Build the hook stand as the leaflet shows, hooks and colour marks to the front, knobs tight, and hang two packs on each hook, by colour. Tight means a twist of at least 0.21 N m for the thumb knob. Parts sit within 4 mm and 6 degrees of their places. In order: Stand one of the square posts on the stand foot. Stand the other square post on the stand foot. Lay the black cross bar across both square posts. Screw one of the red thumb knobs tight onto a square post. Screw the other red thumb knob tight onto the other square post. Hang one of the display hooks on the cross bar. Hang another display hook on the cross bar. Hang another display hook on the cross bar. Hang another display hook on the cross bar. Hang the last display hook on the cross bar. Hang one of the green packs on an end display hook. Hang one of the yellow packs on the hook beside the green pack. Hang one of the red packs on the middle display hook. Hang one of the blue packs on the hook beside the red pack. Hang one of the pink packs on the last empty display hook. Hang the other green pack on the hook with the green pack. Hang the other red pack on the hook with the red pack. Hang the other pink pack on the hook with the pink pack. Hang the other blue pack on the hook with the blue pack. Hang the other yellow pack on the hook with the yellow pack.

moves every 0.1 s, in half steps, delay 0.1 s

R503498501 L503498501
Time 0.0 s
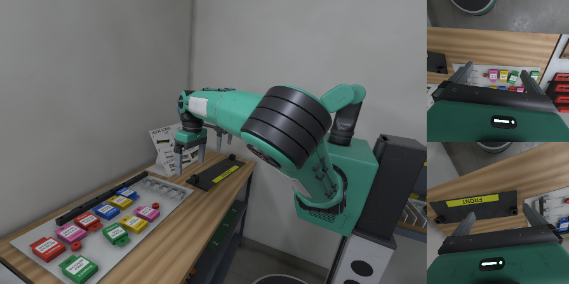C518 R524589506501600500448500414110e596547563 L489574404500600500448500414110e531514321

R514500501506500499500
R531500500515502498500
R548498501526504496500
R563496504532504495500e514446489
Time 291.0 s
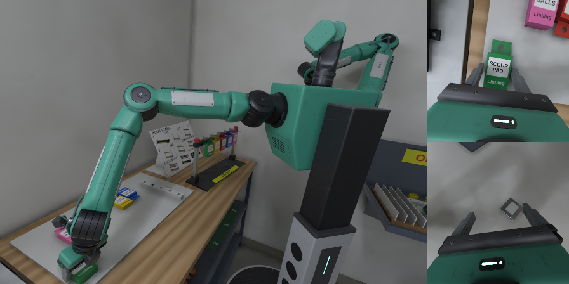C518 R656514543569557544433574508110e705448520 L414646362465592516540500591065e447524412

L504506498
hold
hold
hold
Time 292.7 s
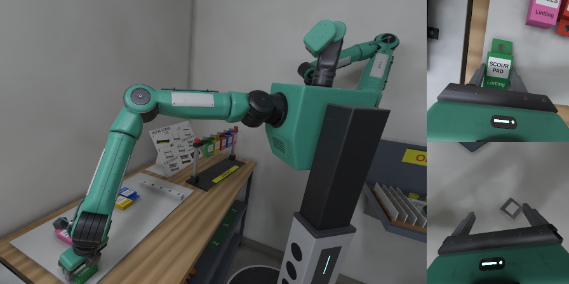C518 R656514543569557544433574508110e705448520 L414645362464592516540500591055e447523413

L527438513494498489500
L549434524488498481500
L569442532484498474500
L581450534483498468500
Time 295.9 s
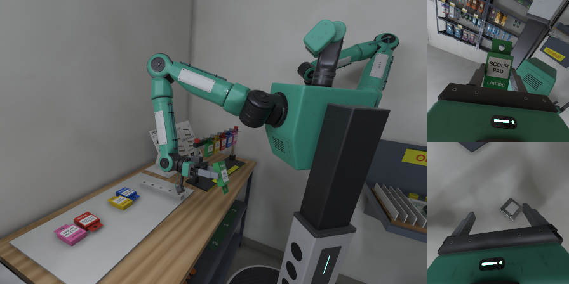C518 R656514543569557544433574508110e705447520 L519577406589487457545521587055e449499455

L535480532481496467500e474548403
L533480532482496469500e479554396
L530482532482496469500e485564390
L529484534482494469500e493574388
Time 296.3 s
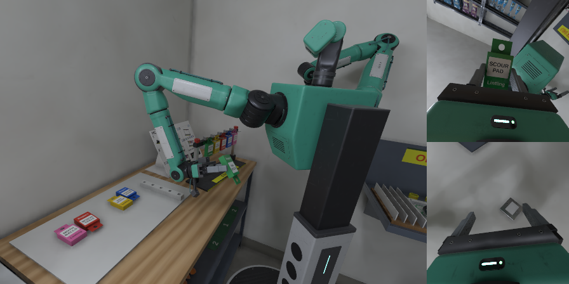C518 R656514543569557544433574508110e705447520 L525573412585462462547522585055e446507439

L527486538481494467500e501584394
L525486539481496467500e511592400
L522488538481496467500
L520490539482496469500
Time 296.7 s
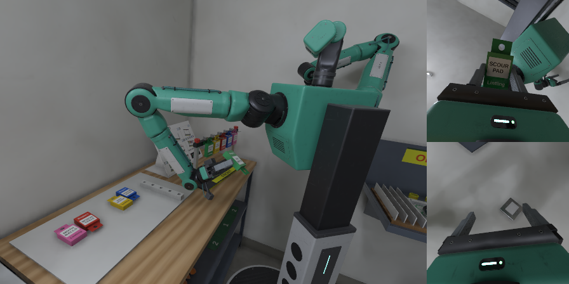C518 R656514543569557544433574508110e705448520 L531570422571435473551521584055e448530411

L518494543481496467500
L516496544481496467500
L513496543482496469500
L511496546480496470500
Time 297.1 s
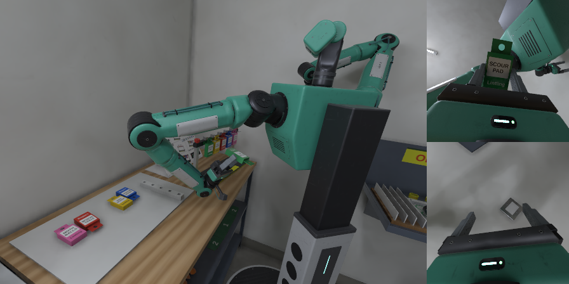C518 R656514543569557544433574508110e705448520 L533569430556419483553519583055e454546399

L509500547479496468500
L507502548481496467500e551578464
L505504549482496469500e552574470
L504506550482496469500e546566480
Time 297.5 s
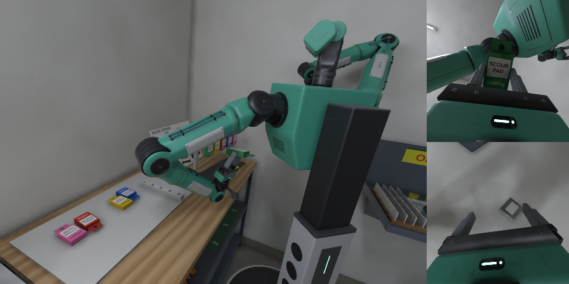C518 R656514543569557544433574508110e705447520 L534569443531405498556516581055e467567390

L502506551481496467500
L498508553479496468500
L497512554480496470500
L495514555482496469500
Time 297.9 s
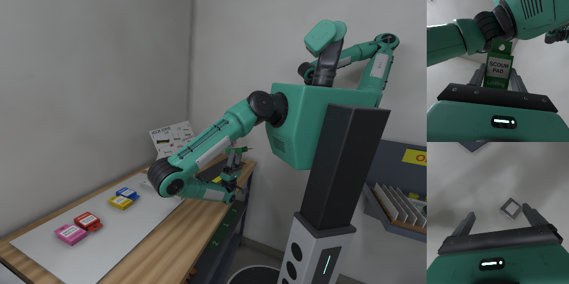C518 R656514543569557544433574508110e705447520 L534571453510401510557514581055e474577389

L493514556481496467500
L494514557481496467500
L491518557482496469500
L489520560482496469500
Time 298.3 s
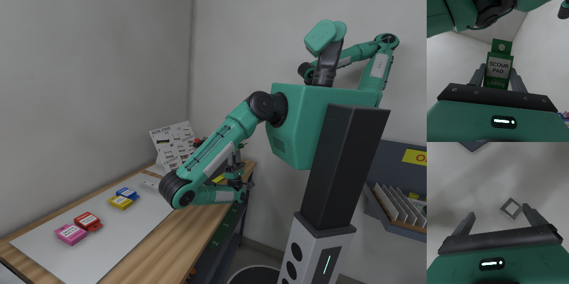C518 R656514543569557544433574508110e705447520 L532574465485404523558511581055e483588390

L487522561481498467500
L486524559481498467500
L484526560481496467500
L483526563479496468500
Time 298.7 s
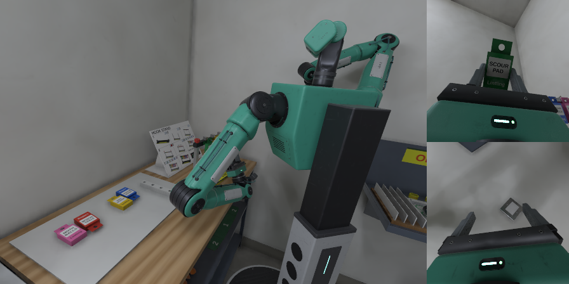C518 R656514543569557544433574508110e705447520 L529579479462415535559507581055e491597394

L482528564479498468500
L480530565482498469500
L478532566482496469500
L476532567481496467500
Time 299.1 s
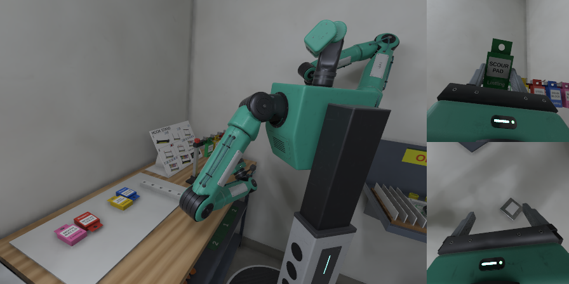C518 R656514543569557544433574508110e705447520 L524586493442432545558504581055e498604398

L477534568481496467500
L479530559482498471500
L483524545486498478500
L490514528491498487500
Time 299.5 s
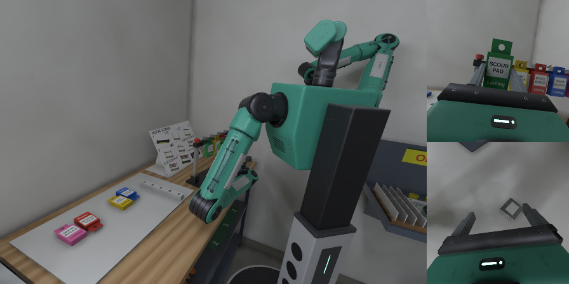C518 R656514543569557544433574508110e705447520 L519593508427454550556501583055e506611404

L497506511496500493500
hold
hold
hold
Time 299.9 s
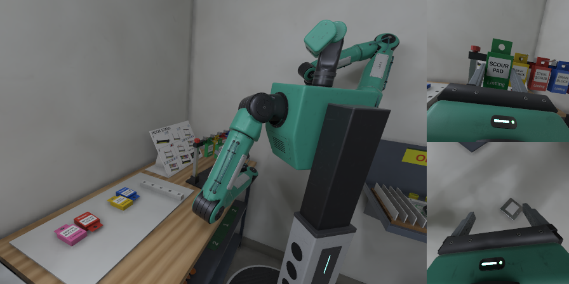C518 R656514543569557544433574508110e705447520 L517596512424461551556500583055e508612406

hold
L498498496
hold
hold
hold
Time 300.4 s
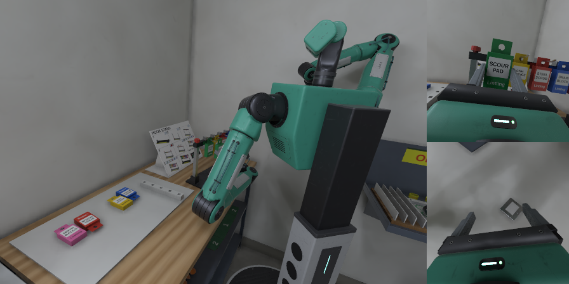C518 R656514543569557544433574508110e705447520 L517595512424461551556500583055e507612406

L491498505
L480498513501500502500
L476500515
L477504512
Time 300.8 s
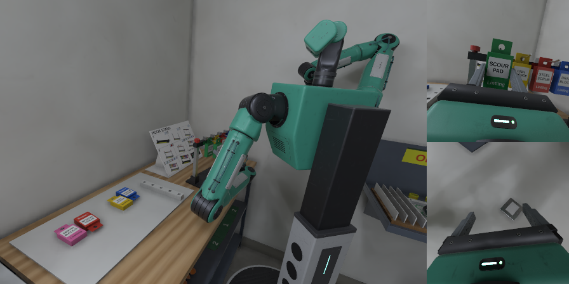C518 R657514543569557544433574508110e705447520 L514595513424460551556500583055e506612407

L481508510
L481508512
L483508511
L486506507
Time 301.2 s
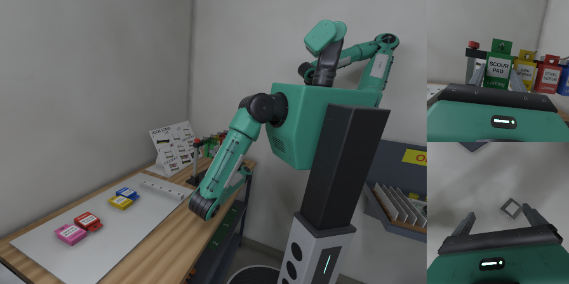C518 R656514543569557544433574508110e705447520 L509598517424460551556500583055e504611409

L491502505
hold
hold
hold
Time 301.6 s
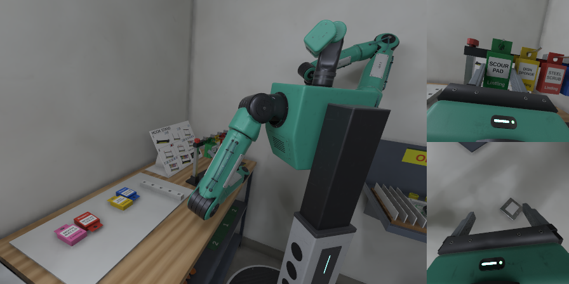C518 R656514543569557544433574508110e705447520 L508598517424460551556500583055e503611409

hold
L501500497502500499510
hold
hold
hold
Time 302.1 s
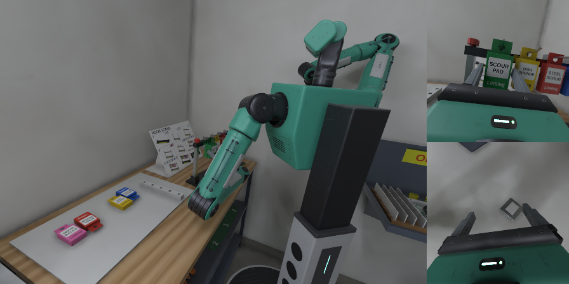C518 R656514543569557544433574508110e705447520 L508598517424460551556500583065e503611409

L504498495
L516498487
L530500475
L540500461504498498500
L540502447507494496500e529506478
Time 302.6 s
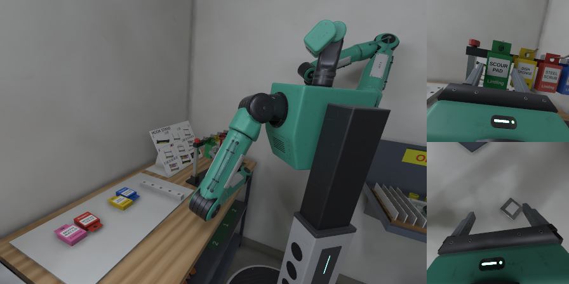C518 R656514543569557544433574508110e705447520 L511598515424460551556500583065e505612408

L514508436515486490500e526504477
L485512429526480484500e540502465
L466514427531478482500e563502451
L458514429531476482500e575500445
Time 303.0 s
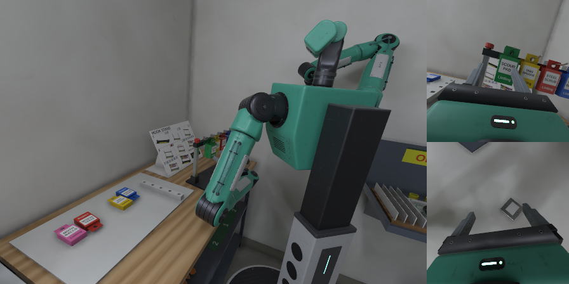C518 R656514543569557544433574508110e705447520 L514600500415461536545483587065e516612398

L453510432530476480500e580500449
L450508434530476480500e582498455
L444508437530476480500e573496466
L442506440531476482500e565496477
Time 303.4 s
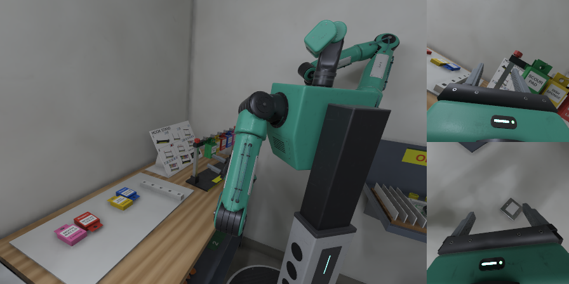C518 R657514543569557544433574508110e705448520 L503603486406469512525457587065e533612389

L439506444528476481500e558496485
L435506446530476480500e543498491
L432506448530476480500e547502500
L430504449530476480500e546506505
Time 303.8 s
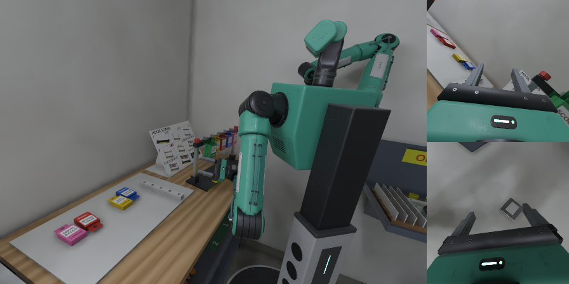C518 R657514543569557544433574508110e705447520 L490604473402482489503436577065e544611387

L429504451530476480500e523506510
L428506454530478480500e504508516
L425506456532476479500e497512520
L426506458530476480500e492514527
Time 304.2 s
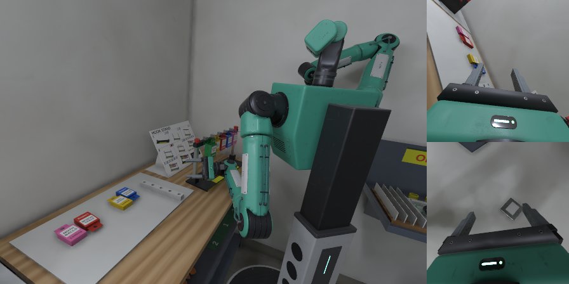C518 R657514543569557544433574508110e705448520 L474606462405500469480422559065e546613390

L425506460531478482500e487516532
L423506461530478480500e485518535
L424506463530478480500e479518542
L423508466532476479500e472518546
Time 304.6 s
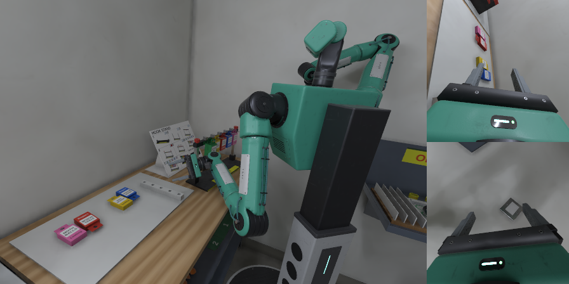C518 R656514543569557544433574508110e705447520 L458607453413522455460415535065e543616396

L423510466532476479500e466518552
L422510467531478482500e476524571
L424512467531478482500e482526586
L426514467530478480500e476524601
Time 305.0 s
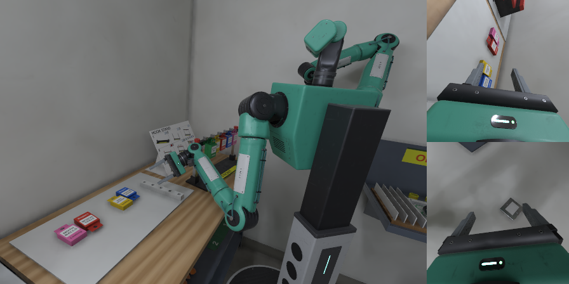C518 R656514543569557544433574508110e705447520 L441610445427545449445417506065e537621411

L425516469530478480500e466518608
L425518469531478482500e461512624
L425518469531476482500e454502641
L430520469531476481500e441488646
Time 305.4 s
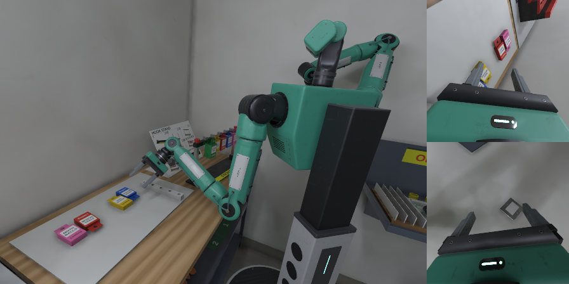C518 R656514543569557544433574508110e705447520 L425615437444566450435427477065e529623436

L431522471531478482500e427472636
L431526471528478481500e415458617
L432528470528478481500e405446599
L434528469531478482500e398436585
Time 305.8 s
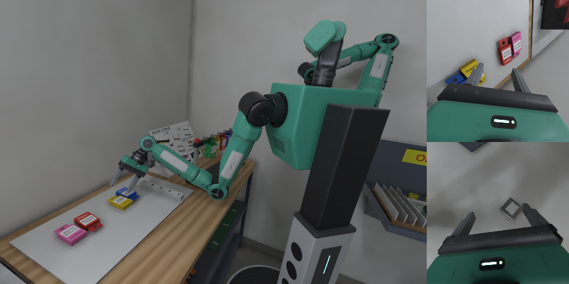C518 R656514543569557544433574508110e705447520 L410621431463583459432445451065e510615461

L437530470531478482500e394428569
L439534471531476482500e392428536
L440538468528476481500e396430505
L444538466529478482500e397424493
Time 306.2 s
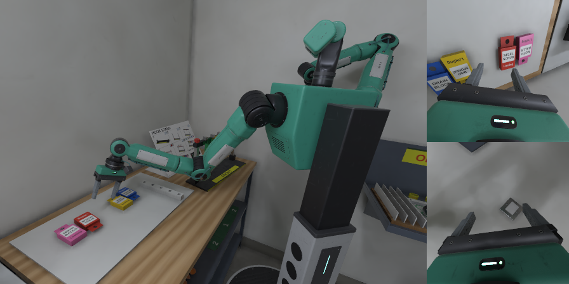C518 R656514543569557544433574508110e705447520 L399628425479594473436466431065e493604469

L447540467529478482500
L452540469529480482500
L462532475522482486500
L475520482516488492500
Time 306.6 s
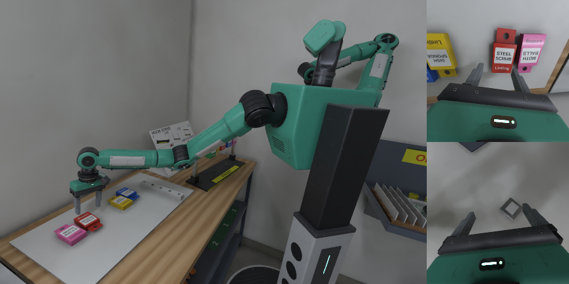C518 R656514543569557544433574508110e705447520 L386639416498600495448494415065e469586459

L489508492
L498498496503498501500
L503498501
hold
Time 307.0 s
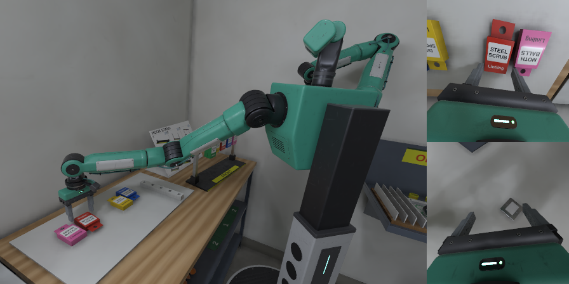C518 R656514543569557544433574508110e705447520 L383641415500600500451500413065e466584456

hold
hold
L502498499
L502502504
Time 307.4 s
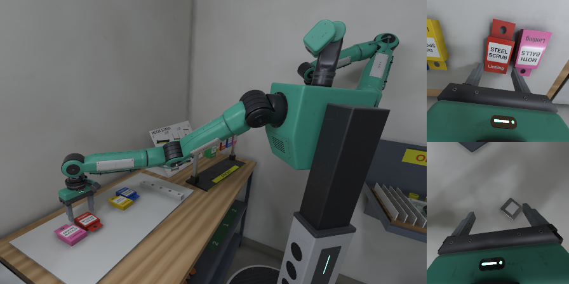C518 R656514543569557544433574508110e705447520 L383641415500600500451500413065e466584456

L501506506
L500508504
L501508502
L502508499
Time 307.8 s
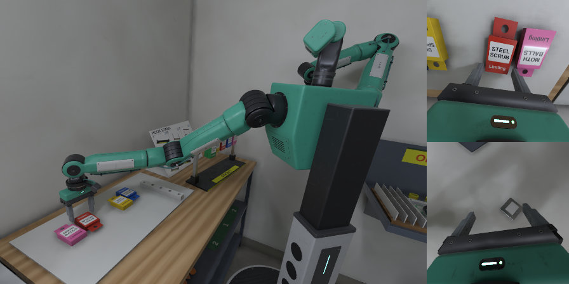C518 R656514543569557544433574508110e705447520 L383643416500600500451500413065e466584456

L502508499
L503508501
L503508501
L504508498
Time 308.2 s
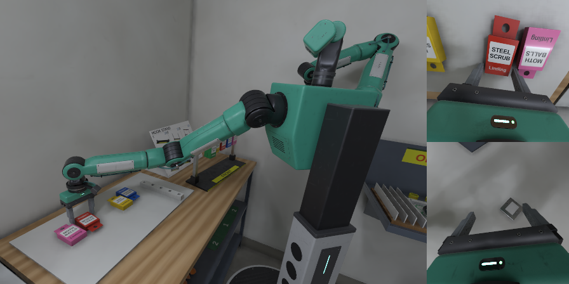C518 R656514543569557544433574508110e705447520 L383645416500600500451500413065e467584455

L503508496
L502508499
L502506499
hold
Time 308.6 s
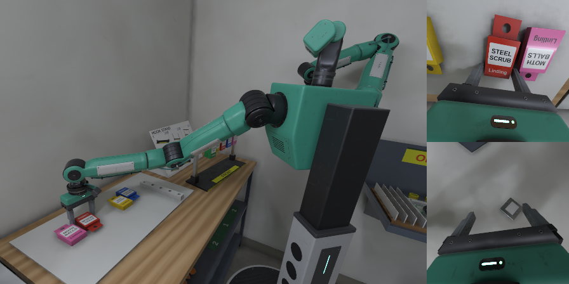C518 R656514543569557544433574508110e705447520 L383648416500600500451500413065e467585455

hold
hold
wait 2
L504496500
hold
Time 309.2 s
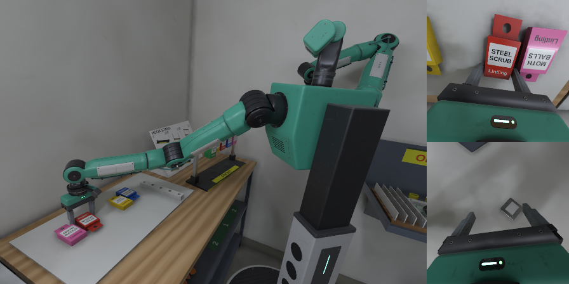C518 R656514543569557544433574508110e705447520 L383648416500600500451500413065e467585455

hold
hold
L502498499500500500497
hold
L502496499500500500497
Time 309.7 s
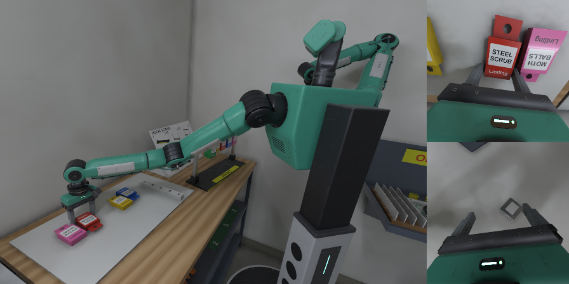C518 R656514543569557544433574508110e705447520 L383648417500600500451500413061e467585455

hold
L504496498500500500497
L504498498
L502498499500500500497
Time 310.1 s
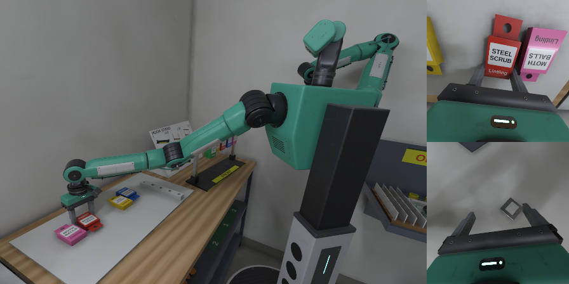C518 R656514543569557544433574508110e705447520 L383648417501600500451500413056e467585455

hold
L502488499e502504499
L504468498e500500504
L499446503497502504500e499494516
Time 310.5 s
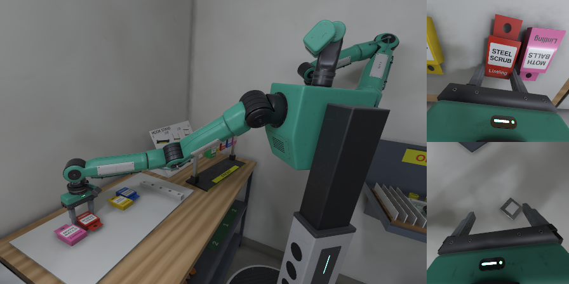C518 R656514543569557544433574508110e705448520 L383645417501600499451500413055e467585456

L492428511494508505500e499488523
L483416524489514508500e499488528
L473408535481522512500e502490533
L474406545476528515500e512498539
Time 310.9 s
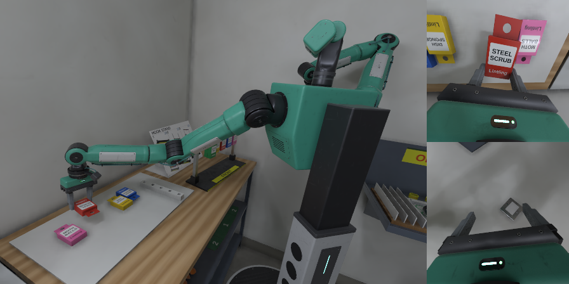C518 R656514543569557544433574508110e705447520 L379628422494599491443489419055e467583462

L486404550474530516500e520506542
L500404552474530516500e530514541
L515406551473532517500e539524540
L531410551473532517500e548532536
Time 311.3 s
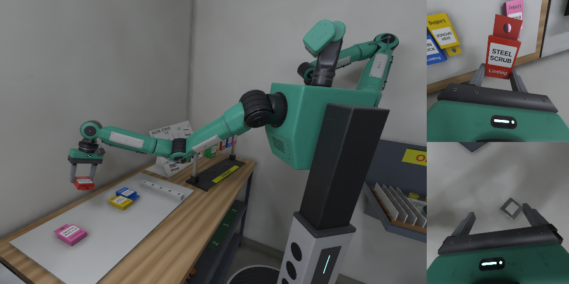C518 R656514543569557544433574508110e705447520 L378607433479594474429467438055e473586471

L543414552474532516500e554538530
L554420551476530515500e558540524
L564428548476528515500e564536536
L572432546476528515500e572530546
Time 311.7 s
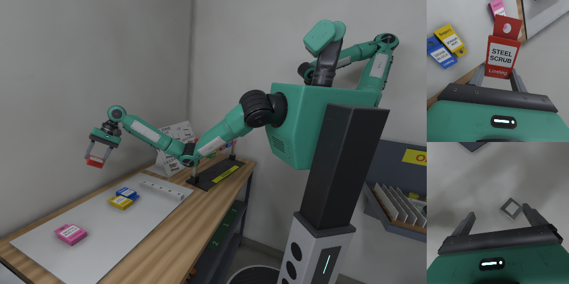C518 R656514543569557544433574508110e705447520 L388590445461585464422449464055e486594478

L578436545478526514500e571532533
L584440544478526514500e570538513
L587448540478524514500e568542500
L588452539480524513500e567540494
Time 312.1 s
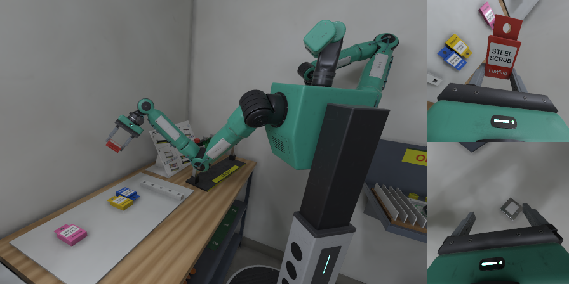C518 R656514543569557544433574508110e705447520 L403578455447575460423438486055e497599483

L591456540480524513500e571534497
L593460539479522511500e585522521
L594462541479522511500e588520522
L597464542481522512500e583526499
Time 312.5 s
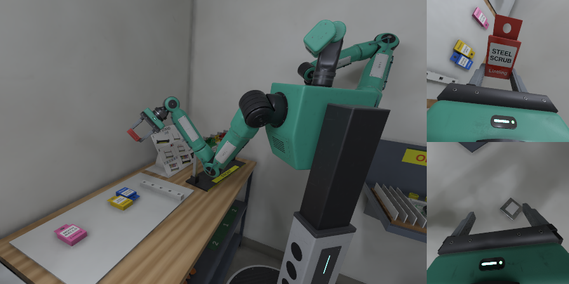C518 R656514543569557544433574508110e705447520 L425568466432562461430430512055e518608486

L596470537481520512500e578530481
L598472537481520512500e577528475
L598476537481522510500e578526473
L599478538481522510500e580522467
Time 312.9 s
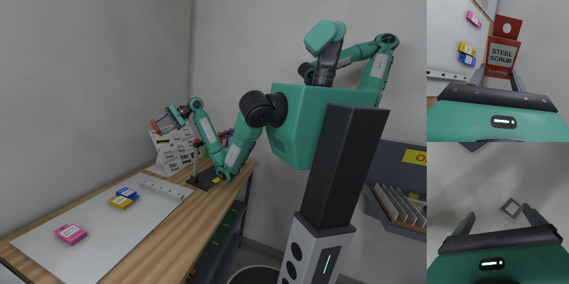C518 R656514543569557544433574508110e705447520 L446562475421550465440427533055e535613481

L600482540481522512500e580520463
L600484540481522512500e575520454
L599488538481520512500e559520444
L599490543479520511500e539520437
